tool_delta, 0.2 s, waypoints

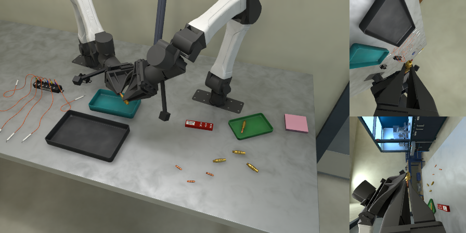R -178 575 648, 54 5 -84, -19 98 -7, 5. L -144 573 614, -85 51 10, -51 -78 -36, 11. Camera 763, 0 73 69, 100 0 0

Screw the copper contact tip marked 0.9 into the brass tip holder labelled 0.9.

R500501501501500514495 L500499500500500500495
